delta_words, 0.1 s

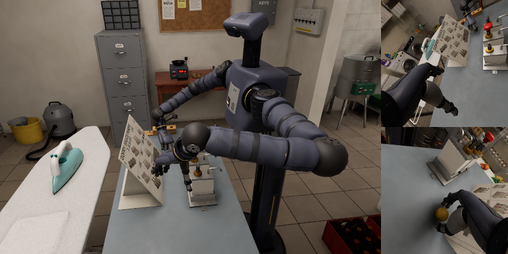R -137 781 1206, -1 100 0, 48 1 -88, 49, tips 15 15 124, 24 79 125, 7 79 125, -10 40 66, -21 39 60. L -55 495 610, 0 100 0, 70 0 -71, 96, tips 15 12 123, 21 -106 124, 4 -106 125, -13 -107 122, -28 -104 102. Base. Camera 807, -1 46 89, 100 2 0

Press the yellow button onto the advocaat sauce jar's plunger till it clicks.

R right 0 close 2t500502500i500498500m500498500l500500500 L right 0 B500500500
